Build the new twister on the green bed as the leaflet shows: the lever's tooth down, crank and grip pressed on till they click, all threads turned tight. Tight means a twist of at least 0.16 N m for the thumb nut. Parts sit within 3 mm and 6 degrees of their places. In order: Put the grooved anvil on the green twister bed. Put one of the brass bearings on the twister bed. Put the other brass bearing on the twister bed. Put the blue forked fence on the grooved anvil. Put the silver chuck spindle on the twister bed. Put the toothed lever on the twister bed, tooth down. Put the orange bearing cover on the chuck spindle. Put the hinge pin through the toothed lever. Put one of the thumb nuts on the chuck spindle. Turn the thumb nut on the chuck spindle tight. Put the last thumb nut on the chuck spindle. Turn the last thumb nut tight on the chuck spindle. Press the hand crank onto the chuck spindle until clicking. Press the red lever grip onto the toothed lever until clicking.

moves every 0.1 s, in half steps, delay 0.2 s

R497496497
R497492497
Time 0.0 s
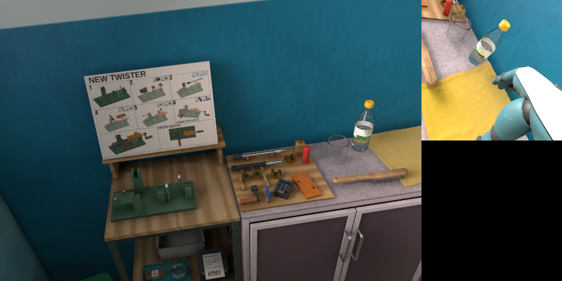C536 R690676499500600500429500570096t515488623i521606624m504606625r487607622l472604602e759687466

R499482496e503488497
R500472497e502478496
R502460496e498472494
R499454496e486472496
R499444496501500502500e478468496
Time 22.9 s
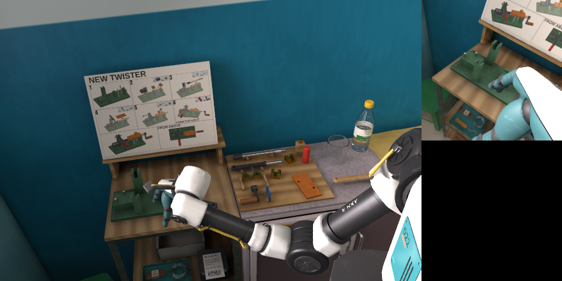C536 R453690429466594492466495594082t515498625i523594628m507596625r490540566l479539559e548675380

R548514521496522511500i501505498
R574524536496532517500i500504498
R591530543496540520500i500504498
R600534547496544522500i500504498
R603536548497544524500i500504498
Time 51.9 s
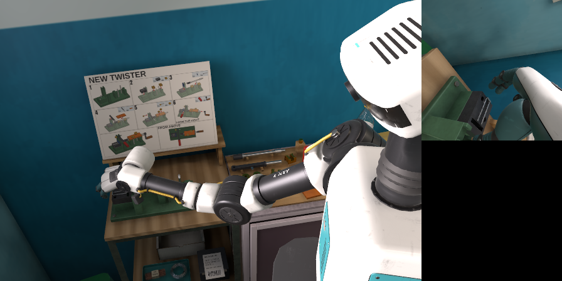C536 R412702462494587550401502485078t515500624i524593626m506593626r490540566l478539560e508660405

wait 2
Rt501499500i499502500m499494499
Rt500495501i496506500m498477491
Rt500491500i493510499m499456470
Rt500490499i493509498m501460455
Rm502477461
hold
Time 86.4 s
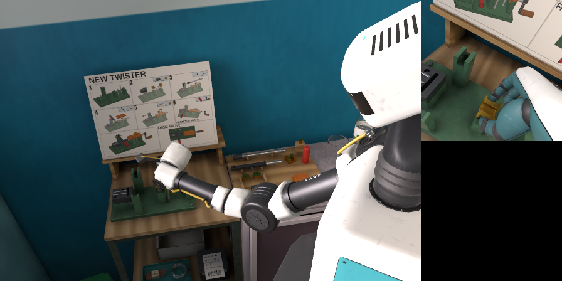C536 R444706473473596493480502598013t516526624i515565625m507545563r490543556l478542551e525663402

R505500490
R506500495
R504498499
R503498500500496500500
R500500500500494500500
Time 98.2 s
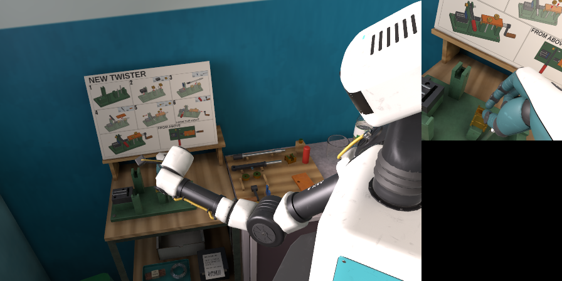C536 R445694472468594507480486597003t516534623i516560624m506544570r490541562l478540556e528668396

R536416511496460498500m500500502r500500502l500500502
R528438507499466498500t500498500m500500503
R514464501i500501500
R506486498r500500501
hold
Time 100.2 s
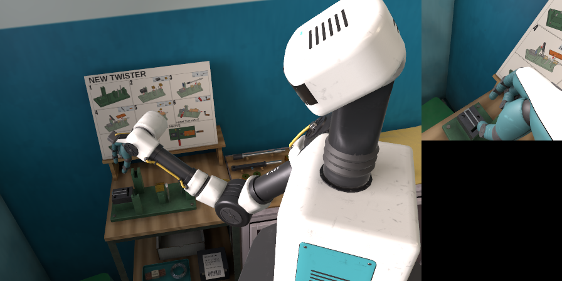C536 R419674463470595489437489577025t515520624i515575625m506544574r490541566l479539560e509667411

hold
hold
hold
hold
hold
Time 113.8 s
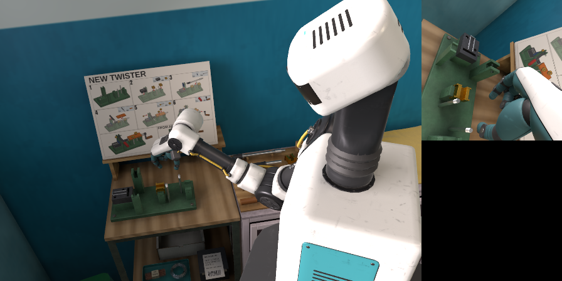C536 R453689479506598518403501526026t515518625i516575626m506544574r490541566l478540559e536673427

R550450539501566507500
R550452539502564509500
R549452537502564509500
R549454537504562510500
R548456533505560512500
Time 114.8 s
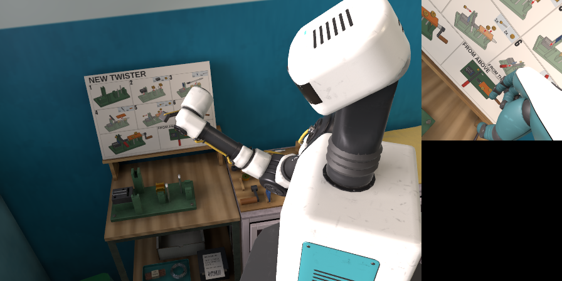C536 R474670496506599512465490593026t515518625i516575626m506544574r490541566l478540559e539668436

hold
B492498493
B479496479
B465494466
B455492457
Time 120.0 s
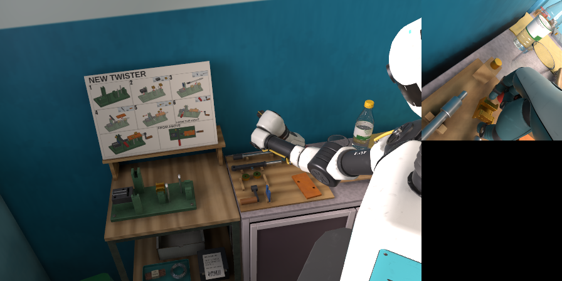C536 R564719519500600500592500538025t515519625i515574626m506544574r490541566l478540559e573659435

Rt500505500i500494500
Rt500505500i500494500
Rt500500499
Rt500507498i501492498
Rt501513496i502486495m500500497r500500497l501500498
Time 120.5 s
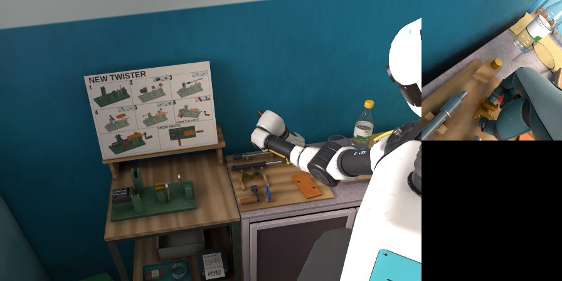C536 R564719519500600500592500538014t515526625i515566626m506544574r490541566l478540559e573659435

Rt502519495i503483494
Rm500500497r500500497l501500497
Rm500500497r500500497
Rm500500497l500500498
Rm500500497r500500497l500500498
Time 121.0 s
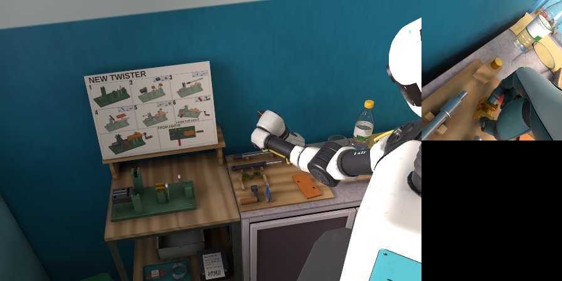C536 R564719519500600500592500538012t515527624i516564625m506544571r490541563l479540557e573659435

hold
Rm500500497r500500497l500501498
hold
Rm500500497r500501498l500501498
R503494497
Rm500501498r499501499l500501498
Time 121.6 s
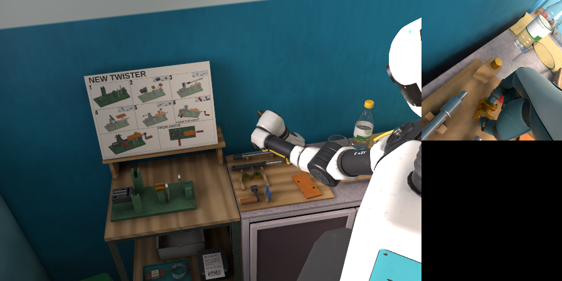C536 R564719519500600500592500538012t515527624i516564625m506544566r490540558l479541553e573659435

hold
Rm500501499r500501499
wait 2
R502478496t503518495r499501499
R499462496
R489450494500496500500
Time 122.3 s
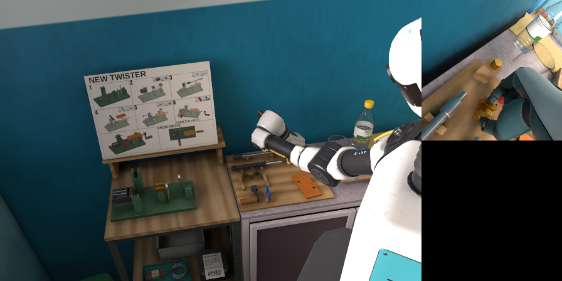C536 R564719519500600500592500538013t515527624i516564625m506545563r490542556l478542551e573660435

R472448487498490501500
R442452477497480503500
R411460466497468505500
R389468459497460505500
R382470454497456505500
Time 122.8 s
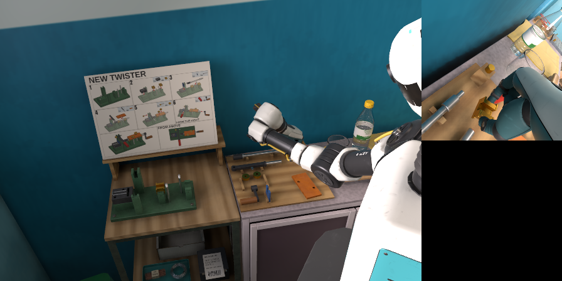C536 R556708517499600499588502547013t516527624i516564625m506545563r489543556l478542551e573662433

R381474453497456508500
R383476452497454508500
R384478450497454508500
R383478449498452507500
R381478447498452507500
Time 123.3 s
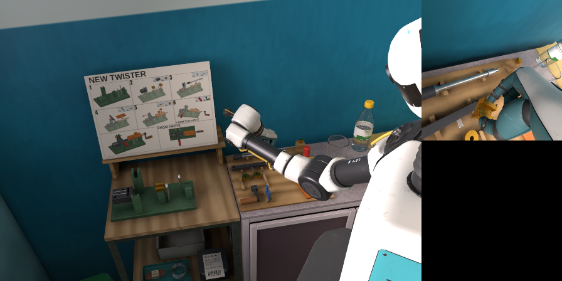C536 R527703506495600494565508576013t516527624i516564625m506545563r489543556l478542551e561665425

R383478446499454508500
R384476445498454510500
R386478443497452508500
R387480442497452508500
R386484440499452508500
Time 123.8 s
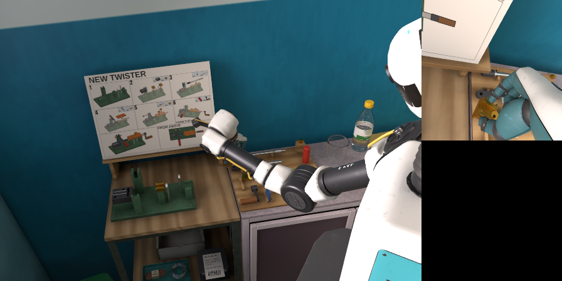C536 R501699494492599490533512594013t516527624i516564625m506545563r489543556l478542551e551664417

R392490441499454508500
R403496447499460508500
R430514460500470506500
R455524473500480506500
R481522485500490503500
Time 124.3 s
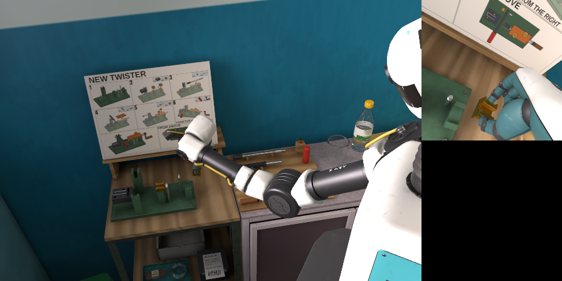C536 R474696481491598485494514599013t516527624i516564625m506545563r489543556l478542551e539660409

hold
hold
hold
hold
R502498496500500503500
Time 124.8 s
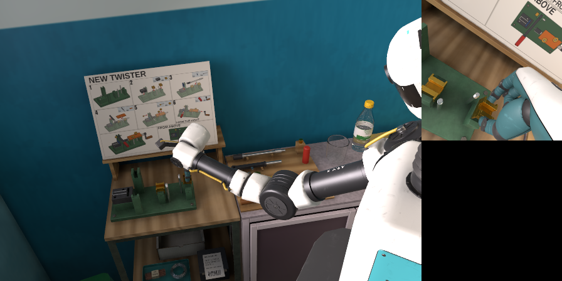C536 R468701477490598484484514598013t516527624i516564625m506545563r489543556l478542551e537659408

R505502496498498504500
R505504496498498504500
R503504497
R502504496498500501500
R500504497
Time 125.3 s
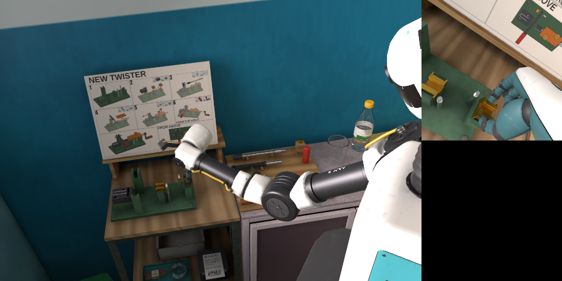C536 R468702477488598483483515597013t516527624i516564625m506545563r489543556l478542551e538660407

R499502498
R496498501
R494496500504500499500
R495496497510500494500
R496500493516500491500
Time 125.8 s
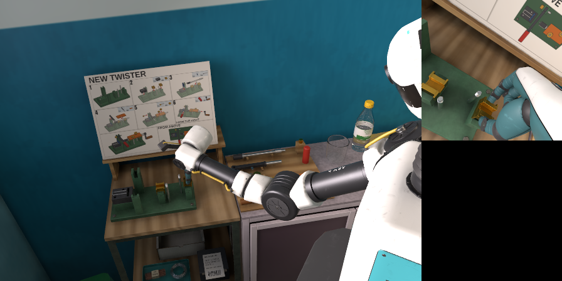C536 R468703477488598482483515597013t516527624i516564625m506545563r489543556l478542551e538660408

R496500493518500490500
R496504493518500490500
R498504494515500490500
R500504494510500494500
R502504496506500498500
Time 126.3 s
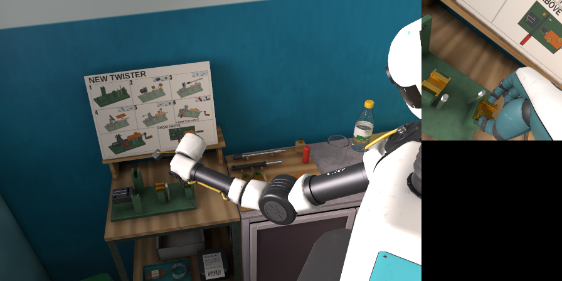C536 R467705476497600496484504599013t516527624i516564625m506545563r489543556l478542551e535660404

R503506497
R503504497
hold
R500498497
hold
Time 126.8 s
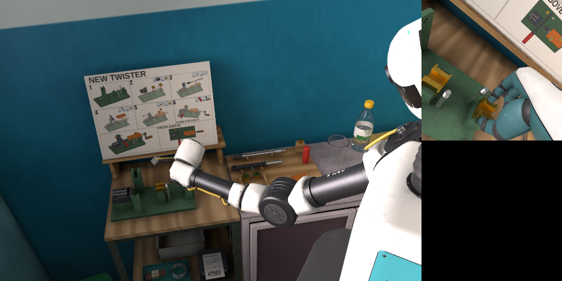C536 R467706476498600498484502599013t516527624i516564625m506545563r489543556l478542551e536660403

hold
Rt501514497i501489497
Rt500505499i500496499
Rt500499500i500501500
Rt500497500i500503500
Rt500496500i500505500
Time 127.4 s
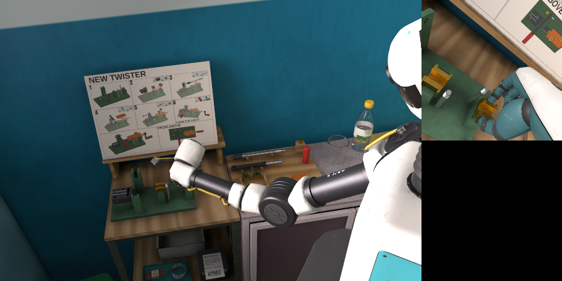C536 R467706476498600498484501599014t516526625i516565625m506545563r489543556l478542551e536660403

Rt500495500i500507500m500499505r500498504l500498504
Rt499497499i499508500m500500506r500499504l500499503
Rt499499500m500500506r500498507l501498506
Ri499501500m500500506l501500503
Ri500499500m500499505r500499505l500500503
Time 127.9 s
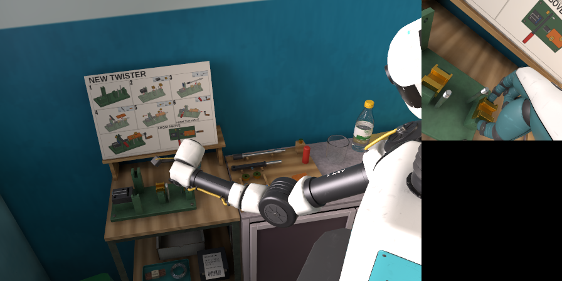C536 R467707476498600498484502599023t516520624i515573625m506544568r490541560l478540554e536660403

Rr500500502l500500502
Ri500499500r500500502
Rm500500501
Rl501500501
R500486497t500506500i500493500
R502470499i500496500
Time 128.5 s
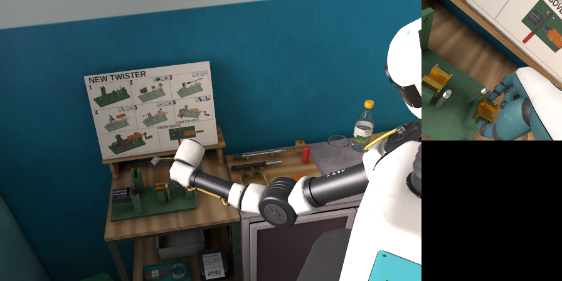C536 R467707476498600498484502599022t515521625i515573625m506543574r490540566l478540558e536660403

R506454500498498501500t500506500i500496500
R517446501497492503500t500505500i500496500l500499501
R538454504495478507500
R563468508494462511500i500499500
R583484509492448512500t500508498i501494498m500500499r500500499l500500499
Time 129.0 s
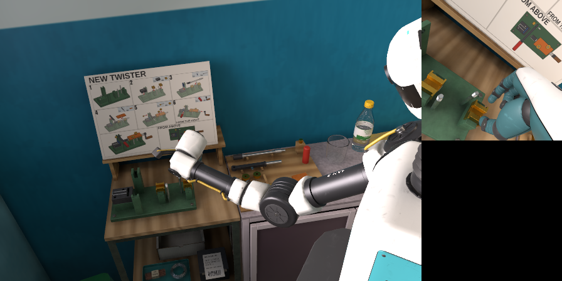C536 R469698477497600497480503598012t515528625i515567625m506543574r490540566l479539559e536661403

R590490506496440514500t500504499i500496499m499500500r501500500l501500500
R589492501501438513500t501509497i501491498m500500498r500501498l501501498
R588494497504438510500t501512496i502488497m500500497r500500497l501500497
R588494494507436508500t499495501i499503501m500500501r500500501l500500501
R590496493508436506500l500500502
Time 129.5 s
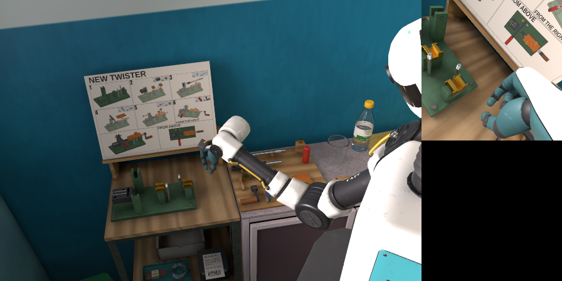C536 R491695478489599491435500576000t516539622i517556623m506543572r490540564l479539558e567675413

R591494492508438503500r500500502l500500502
R594494489508438501500
R597494486509436498500
R599496485510436496500
R600500484510438494500
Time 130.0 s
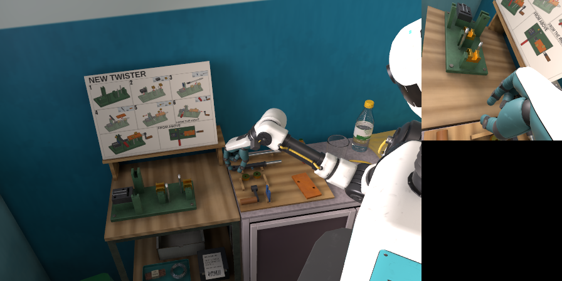C536 R511695477492599494407494536008t515530624i515563625m506544574r490540566l479539559e597671425

R602508482508440491500
R584522487505450490500
R552540492503470495500
R521542497500488497500
R506526498
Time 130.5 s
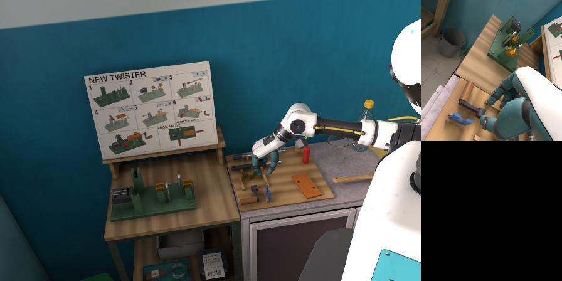C536 R534698473500600499401499488008t515530624i515563625m506544574r490540566l479539559e626645439

R500506500
hold
hold
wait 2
R497498500
R496500501
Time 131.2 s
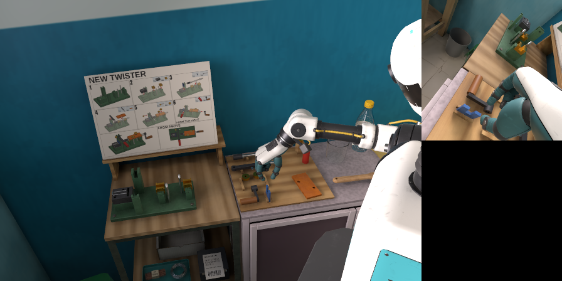C536 R536703473500600499401500485008t515530624i515563625m506544574r490540566l479539559e627646437

hold
hold
hold
R500518497503500500500
R500540497
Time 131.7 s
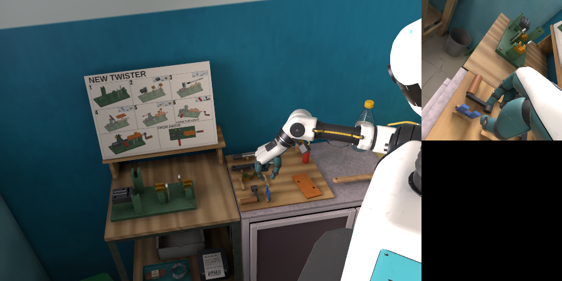C536 R536703474500600499401500485008t515530624i515563625m506544574r490540566l479539559e626647437

R499554496
R497550497500498500500
R497532497
hold
hold
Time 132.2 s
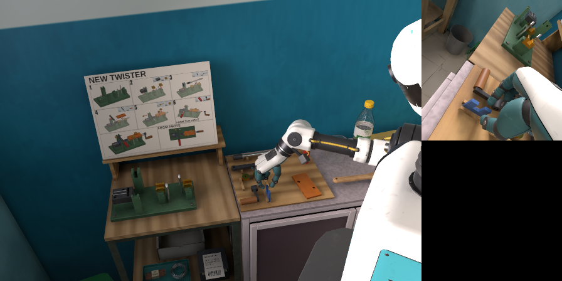C536 R536714473500600500401500485008t515530624i515563625m506544574r490540566l479539559e623656432

hold
Rt500505500i500497500
hold
Rt500505500i500497500
Rt500504500i500496500
Rt500504500
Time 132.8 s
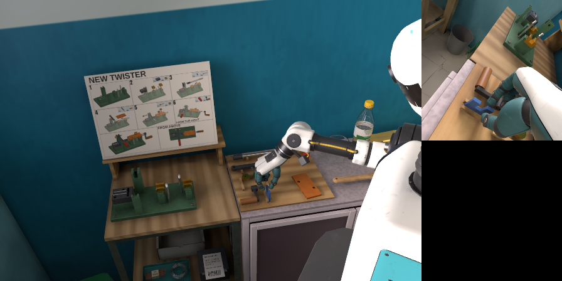C536 R536714473500600500401500485003t515534624i516561625m506543574r490540566l479539559e622657431

Rt500504500i500496500
Rt500504500i500496500
Ri500496500
Rt501505498i501495498
Rt501512495i502489495m500500497r500500497l500500498
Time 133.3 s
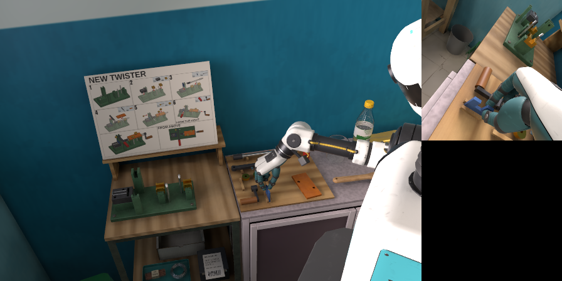C536 R536714473500600500401500485000t515538625i516556626m506543574r490540566l479539559e622657431

Rt502517493i503485493l501500497
Rm500500497r500500497
Rm500500497r500500497l501501497
Ri502485494m500500497r500500497
Rm500500497r500500497l500500498
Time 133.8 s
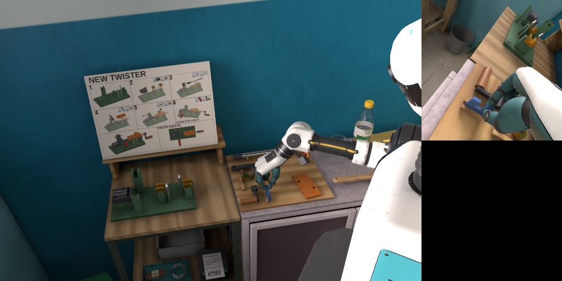C536 R536714473500600500401500485000t515540624i517555625m506544571r490540563l479539557e622657431

Rm500500497r500500497l500500498
hold
R499494498m500500497r500501498l500501498
R499478498
R497460497m500500497r500501498l500501498
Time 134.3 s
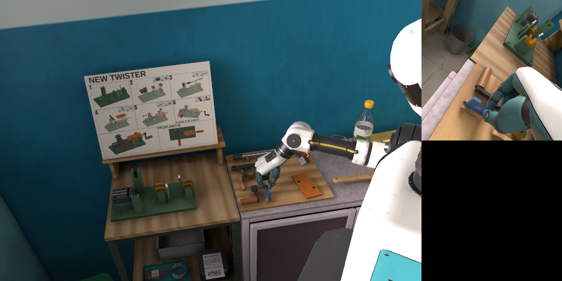C536 R536714473500600500401500485000t515540624i516555625m506544567r490540559l479540553e622657431

R485448492498502501500
R466446482498504504500
R435452469494508508500m500501499r499502499l500501500
R412462458492512509500
R412472458492512509500
